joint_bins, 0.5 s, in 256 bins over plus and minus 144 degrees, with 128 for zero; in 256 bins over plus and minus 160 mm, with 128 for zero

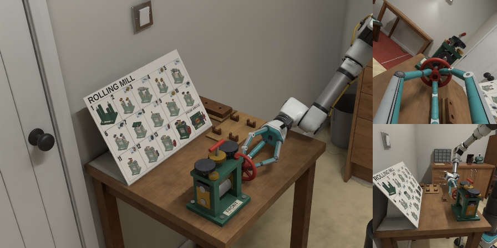R joints 15 54 -74 89 9 39 102, 430 -82 61, 36 92 -14, 93 -33 17, 22, tips 0 -15 199, 15 10 199, -16 10 199. Torso joints 531. Base. Camera 198 1083 972, 28 -79 -54, -95 -30 -6

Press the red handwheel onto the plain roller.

128 127 128 128 128 127 128 33 128 128 128 128 128 128 128 128 128 128 128 128 128
